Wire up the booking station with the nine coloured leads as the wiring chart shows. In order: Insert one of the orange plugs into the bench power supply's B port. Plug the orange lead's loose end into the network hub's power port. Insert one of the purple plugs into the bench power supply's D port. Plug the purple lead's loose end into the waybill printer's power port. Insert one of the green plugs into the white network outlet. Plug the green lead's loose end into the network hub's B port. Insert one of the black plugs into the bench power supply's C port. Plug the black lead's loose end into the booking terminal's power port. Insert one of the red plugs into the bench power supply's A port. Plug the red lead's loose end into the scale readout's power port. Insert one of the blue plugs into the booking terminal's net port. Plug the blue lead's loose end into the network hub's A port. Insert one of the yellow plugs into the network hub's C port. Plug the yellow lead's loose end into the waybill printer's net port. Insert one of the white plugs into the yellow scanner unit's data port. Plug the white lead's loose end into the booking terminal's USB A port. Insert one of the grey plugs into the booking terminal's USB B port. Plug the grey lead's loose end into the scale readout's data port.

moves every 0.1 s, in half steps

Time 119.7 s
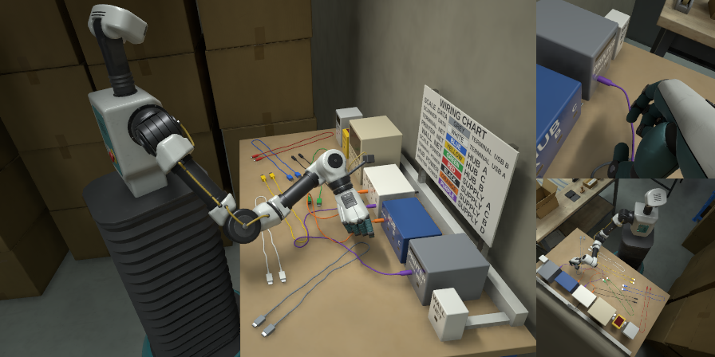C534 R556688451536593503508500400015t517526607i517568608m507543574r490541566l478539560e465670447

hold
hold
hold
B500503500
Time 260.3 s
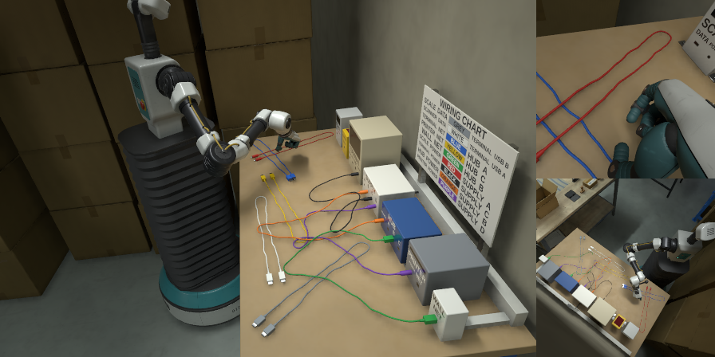C534 R497700608468593516564509576015t517526607i517568608m507543574r490540566l479539560e444656521

R453502514506444498500
R453500514504444499500
R454502516504442499500
R451502516504442499500
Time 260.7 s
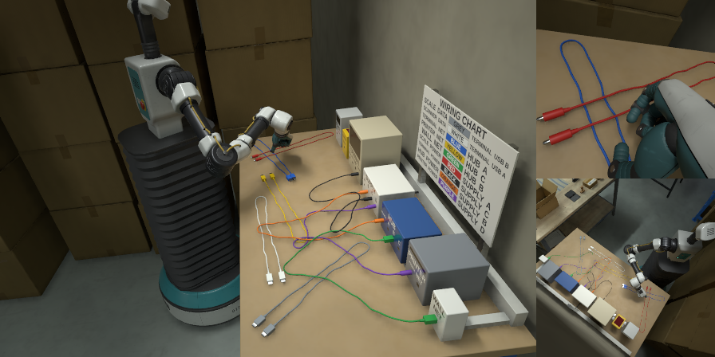C534 R489700610465594507534506594015t517526607i517568608m507543574r490540566l479539560e444660524

R451502516506444501500
R453502514506444501500
R456502512506448501500
R460500511503454500500
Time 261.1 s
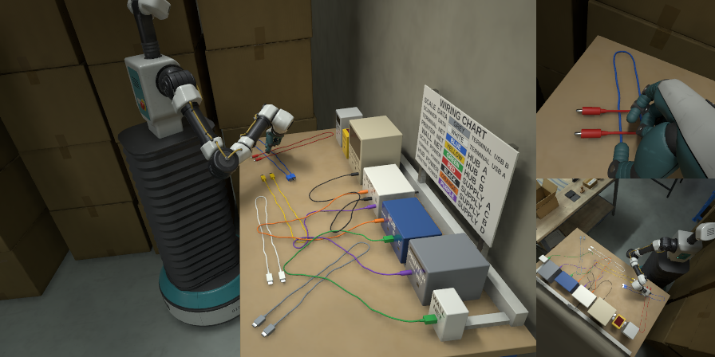C534 R478701612465594496492501600015t517526607i517568608m507543574r490540566l479539560e444669534

R467500510503464500500
R476500509501474502500
R488498504501486502500
R496498501500494500500
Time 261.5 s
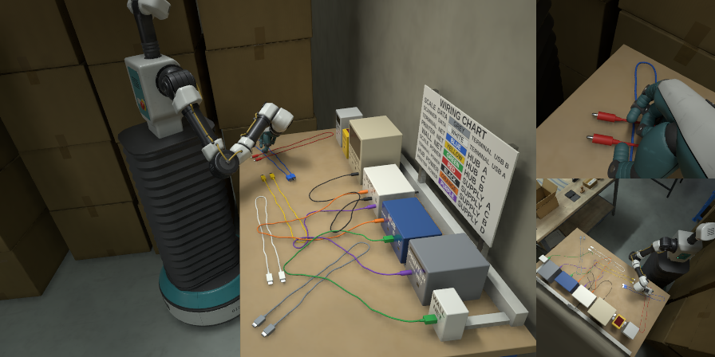C534 R474702613465593492476500597015t517526607i517568608m507543574r490540566l479539560e443674542

hold
R498498501
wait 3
R500498503
R502500503
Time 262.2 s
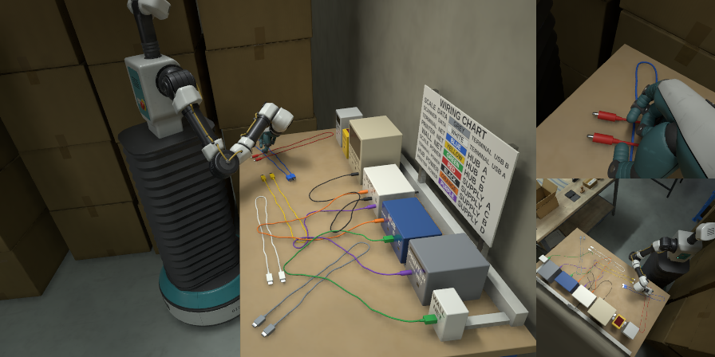C534 R474702613466593491476500597015t517526607i517568608m507543574r490540566l479539560e443674542

hold
hold
hold
R489508499
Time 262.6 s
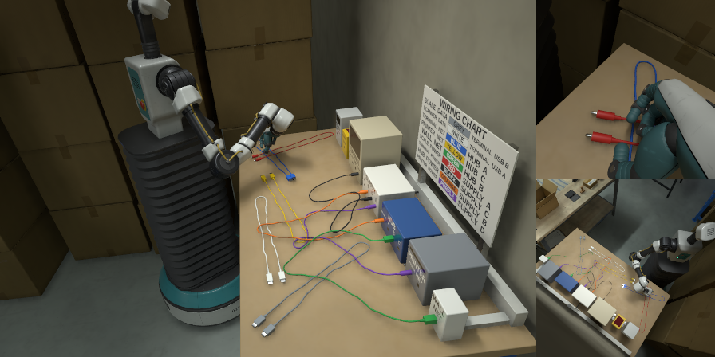C534 R475702613466594491476500597015t517526607i517568608m507543574r490540566l479539560e443674542

R482522496
R472538494
R471546492
R478538495
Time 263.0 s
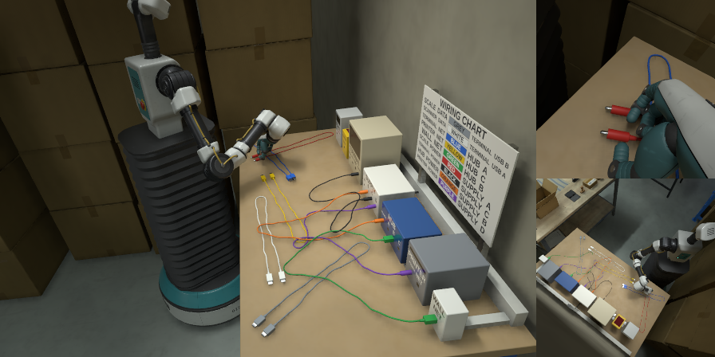C534 R470710611465593491476500597015t517526607i517568608m507543574r490540566l479539560e437677541

R490524497
R499512496
R501508492
R501510489
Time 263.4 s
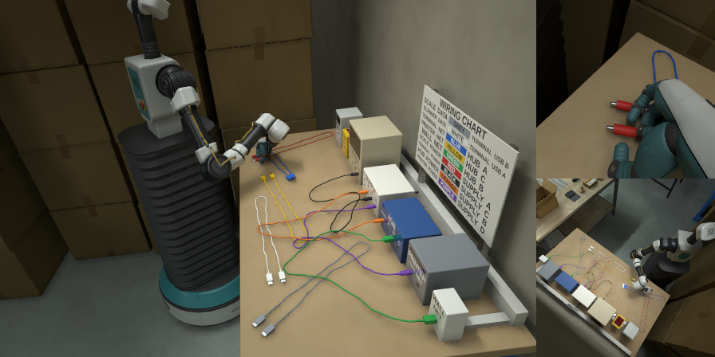C534 R469712610466594492476499597015t517526607i517568607m507543574r490540566l479539560e435677541

R501512489
R501512492
R499508496
hold
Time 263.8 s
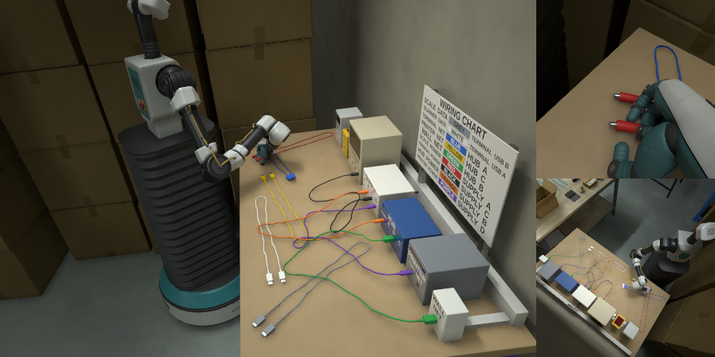C534 R470714609466594492476500597014t518526606i517568607m507543574r490540566l479539560e435676539

R499502498498500501500
Rt499499501
hold
hold
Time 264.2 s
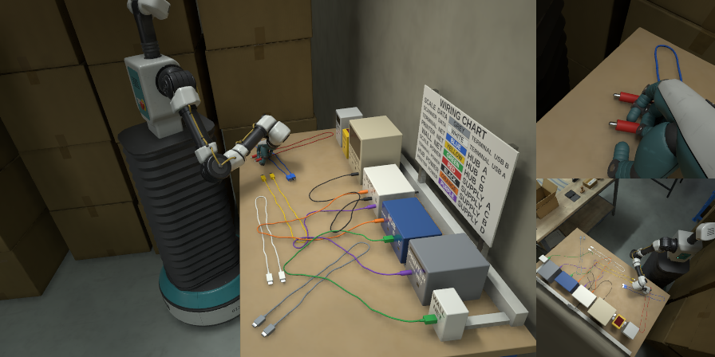C534 R470714609465593491476500597014t518526606i517568607m507543574r490540566l479539560e435676539

Rt500504501i501495501
hold
R498502501i500495500
Ri500495500
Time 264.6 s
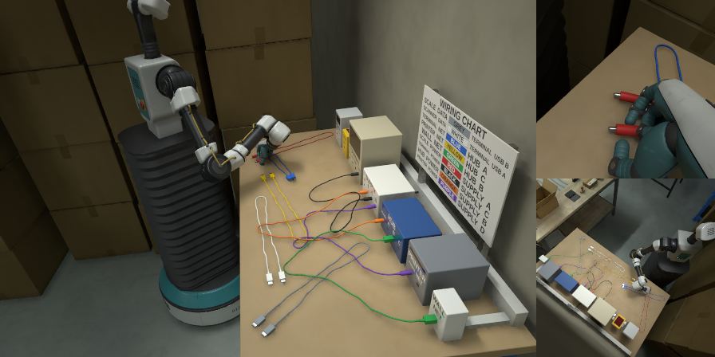C534 R470714608465593491476500597009t518529606i518563608m507543574r490540566l479539560e435676539

Rt499502500i500495500
Rt499498500i500495500
Ri501495500
Ri500495500
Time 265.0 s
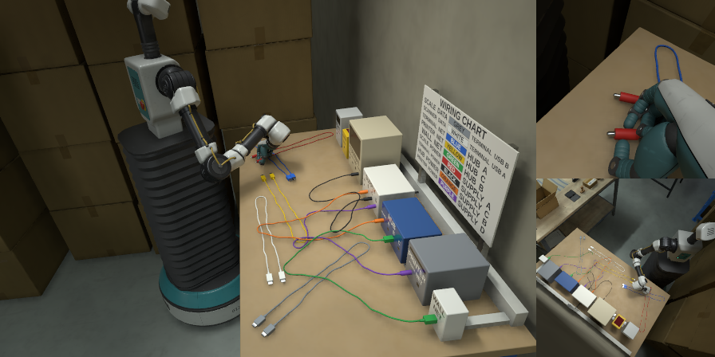C534 R470714609465593491476500597007t518529606i519558608m507543574r490540566l479539560e435676539

Ri500495500
Ri500496501
Ri500501500
Rt500504499i501497498m500500499r500500499l500500499
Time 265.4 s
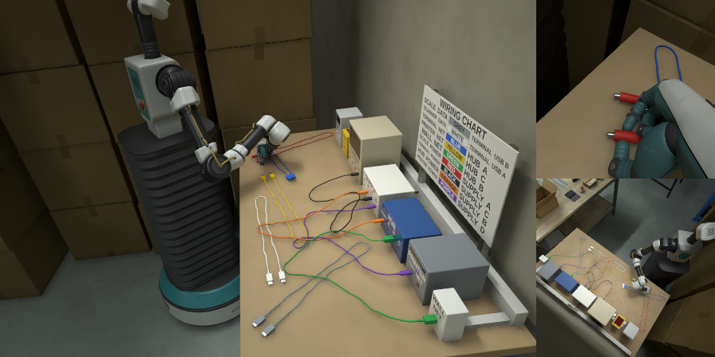C534 R470714609465593492476500597006t518528606i519555608m507543574r490540566l479539560e435676539

Rt500509497i501494495m500500497r500500497l501500497
Rt501511496i502490494
Rt500509497i502491495m500500497r500500497l501501497
Rt499509496i502489495m500500497r500500497l501500497
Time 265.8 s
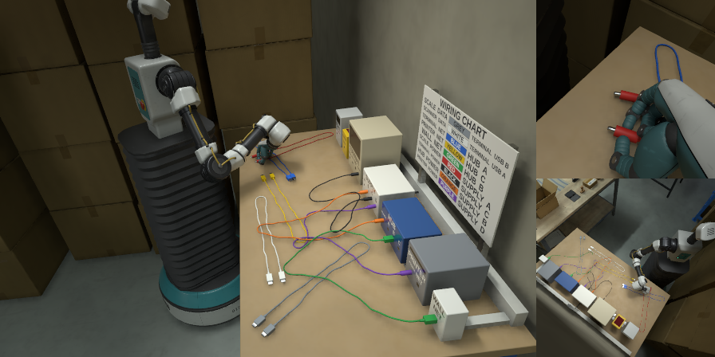C534 R470714608465593491476500597001t519533606i520555607m507543570r490540562l479539556e435676539

Rm500500497
Rm500500497r500500497l500500498
Rt499508495m500500497l500500498
R498500501m500500497r500501497
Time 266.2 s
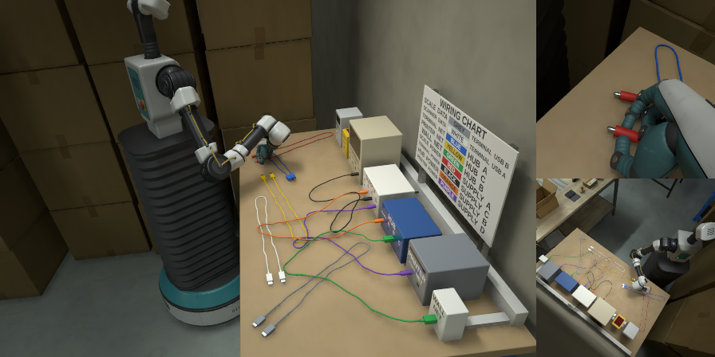C534 R470714608465593491476500597001t519533606i520555608m507543567r490540559l479539554e435676539

R498488501m500500497l500501498
R501472502500502500500
R513454500500510500500t499506496i501489494m500501498r500501498
R529448495499522498500t499503497i500492496l500501499
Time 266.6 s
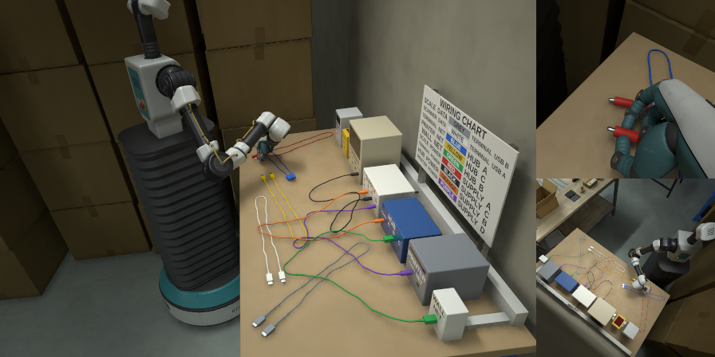C534 R472708608465593493480500598001t519533607i520555608m507544563r490541557l479540552e438673536

R554456488497536500500t499501498i500493497m500501499r500501499
R572470484497548500500t499503497i500492496m500501499r499501499l500501499
R580482482497556500500t500504497i502491495
R583490483499558498500t500506496i502490494l500501500
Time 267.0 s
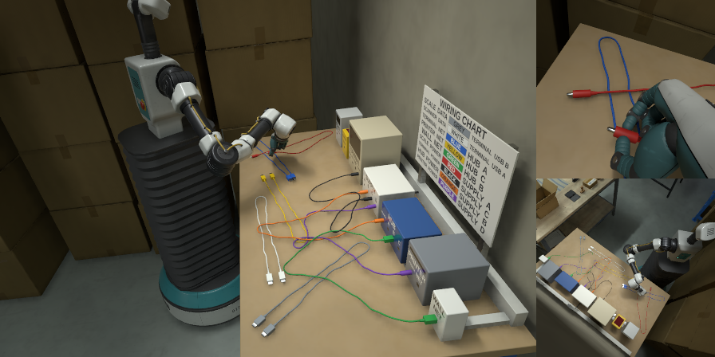C534 R484703605464593501509502600002t518533607i519555608m507545562r490542556l478541551e445658524

R583494483499556498500t500507495i502489493r500501500
R580494482497556500500t500508495i503488493
R580496482497558500500
R582496484497558500500
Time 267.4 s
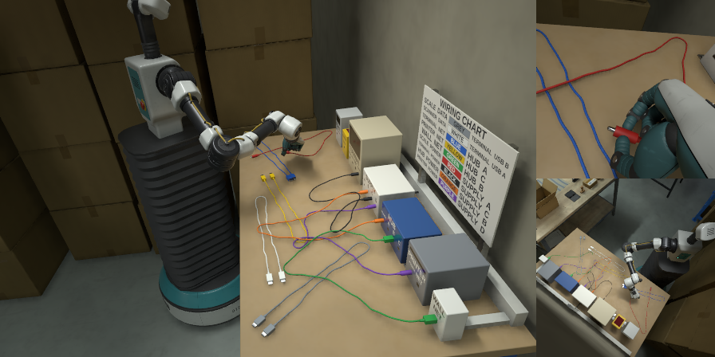C534 R503702601468593515551504586001t519533607i519555608m507545562r490543556l478542551e448650519

R583496483497556500500t500508494
R580494482497556500500
R579496481497558500500
R575496482497558500500
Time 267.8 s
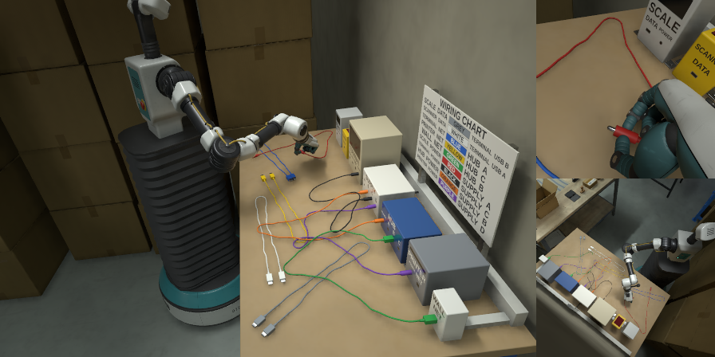C534 R520702598475594525580506559001t519534606i519555608m507545562r490543556l478542551e449652521

R571496477497556500500
R564496472496556501500
R557496465497556502500
R550496460497558502500
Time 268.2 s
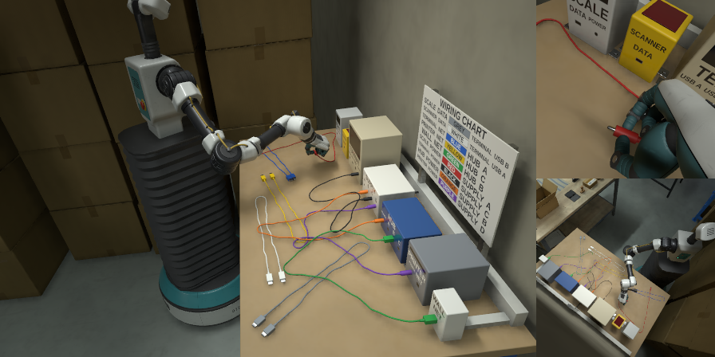C534 R533701591485594531597508524001t519534606i519555608m507545562r490543556l478542551e449657525

R542496454498558501500
R536496451498556501500
R529496444497556502500
R523494439498556501500t499507495i502489494
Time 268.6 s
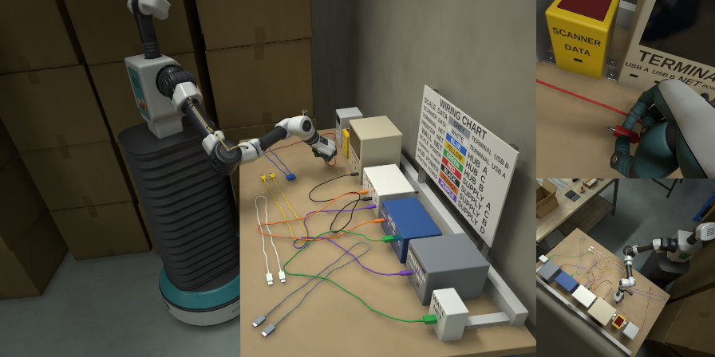C534 R541701580496594534598510484001t519534606i519555608m507545562r490543556l478542551e448658526

R515494432498556501500t499506496i502490495
R511494430500556503500t498504496i501491495
R508494427500558503500t498501497i499493496
R507494428500558503500t499502497
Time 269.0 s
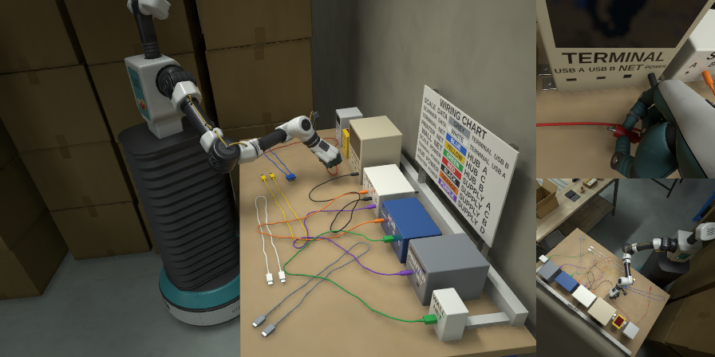C534 R544700566509594533584511447002t518533606i519555608m507545562r490543556l478542551e448653521

R506494427500556503500t499502498
R506496427501556504500t499503498
R507494425501556502500t499502498
R508494427501556502500t499503497
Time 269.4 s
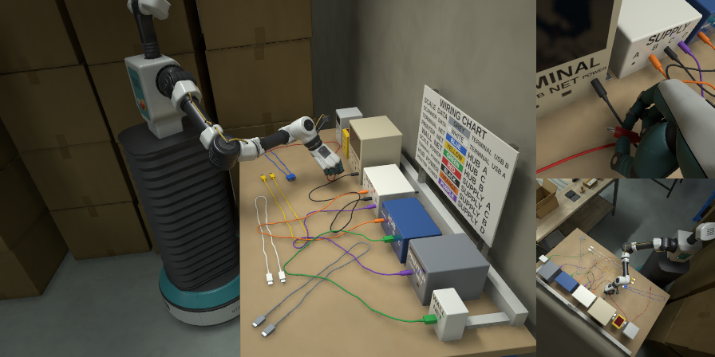C534 R546700550520594529557513419002t518533606i519555608m507545562r490543556l478542551e449649519

R507494428501556502500
R508494430502556503500t499502498
R506494434501552502500
R505494442501546502500t499503498
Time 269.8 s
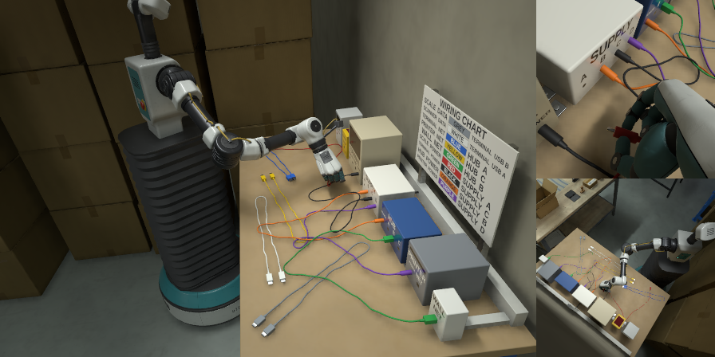C534 R548699536528594522523515404002t518533606i519555608m507545562r490543556l478542551e452648520

R502496455500536503500t499502498
R502494468500528503500
R499496483
R498496494
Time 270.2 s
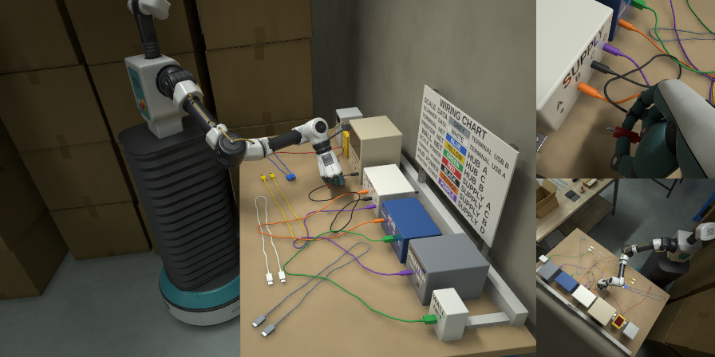C534 R549699530530594517507516402002t518533606i519555608m507545562r490543556l478542551e454650524

R497496500499500498500
hold
hold
hold
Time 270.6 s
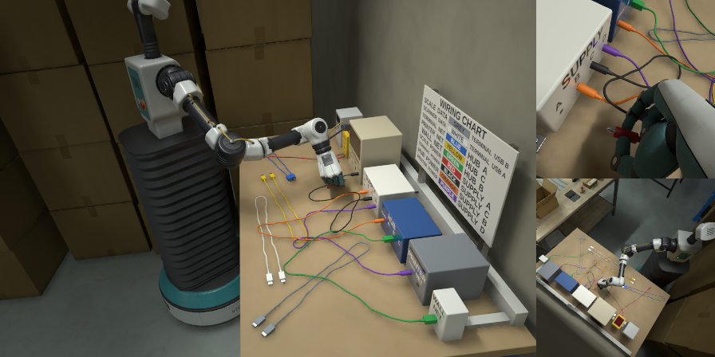C534 R549699529530594517507516401002t518532606i519555608m507545562r490543556l478542551e454650523

hold
R510502503500502497500
R524510501501504494500
R538518503501506492500
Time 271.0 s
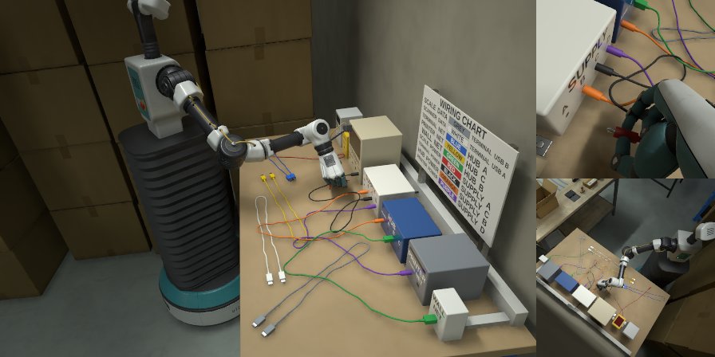C534 R552700529533593517506516401002t518532606i519555608m507545562r490543556l478542551e455654527

R547522504500508487500t500503498
R547520504500506487500t500504497i501492495
R539518505500504490500t500506496i502491494
R528510503t500506496i502490494
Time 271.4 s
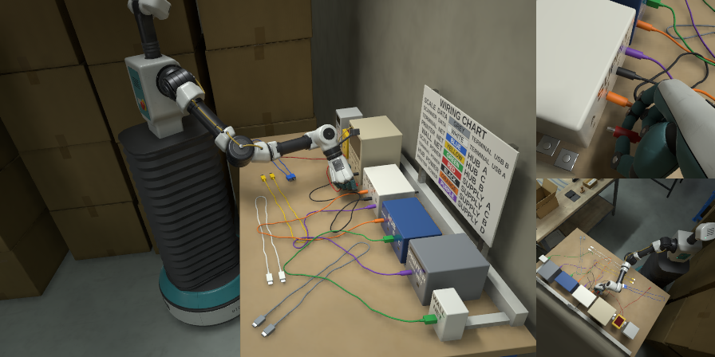C534 R561705530539591516503516401002t519533606i519555608m507545562r490543556l478542551e459660539

R518506504t500507495i502489493
R508500501499502498500t499506496i499490494
Rt499502497i500493496
Rt499501498
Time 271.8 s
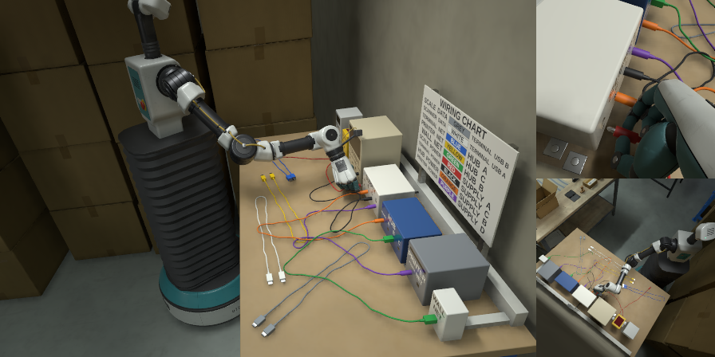C534 R564706530540590515502516401002t519533606i519555608m507545562r490543556l478542551e462661544

hold
Rt499502498i501494497
hold
hold
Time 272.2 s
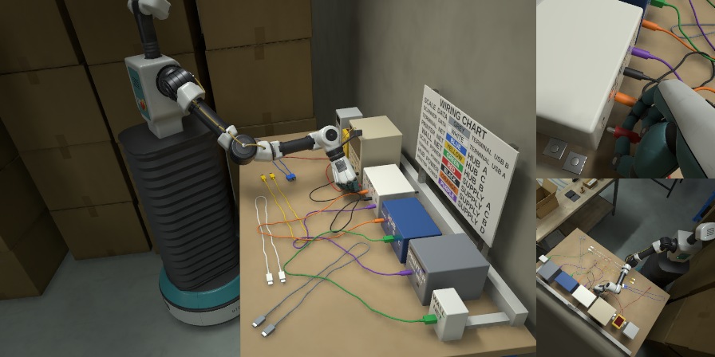C534 R564706530540590515503516401002t518532606i519555608m507545562r490543556l478542551e462661544

R497494500
hold
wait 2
R498496501500498503500
R503494500499496506500
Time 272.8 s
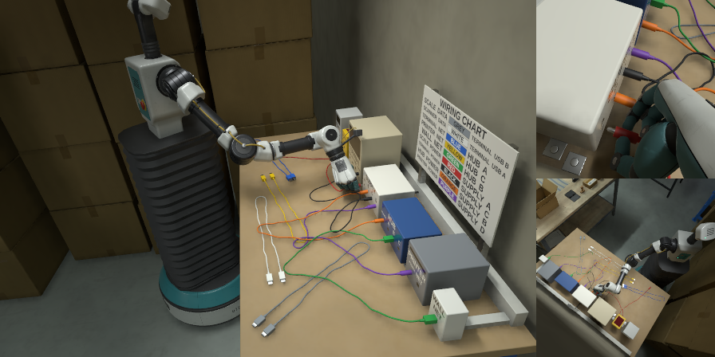C534 R564706530539591515503516401002t518532606i519555608m507545562r490543556l478542551e462661544

R506494501
R507496502t499503497i501493496
R506498501t499502498i501494497
R506498501
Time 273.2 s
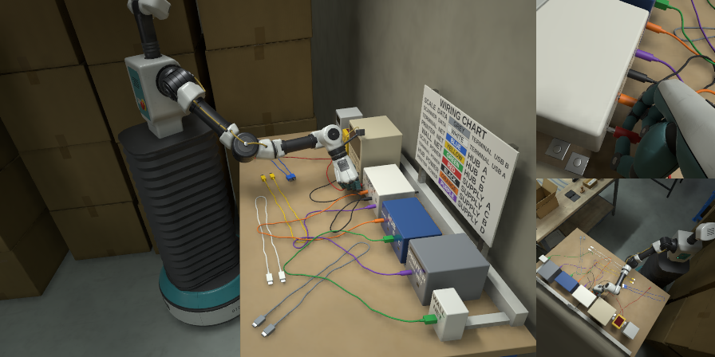C534 R565706530537591516504516401002t518532606i519555608m507545562r490543556l478542551e464661546

R506496501
R507496502500502500500t500504498i502493496
Rt500505497i502492495
R505496503t501506496i502490494
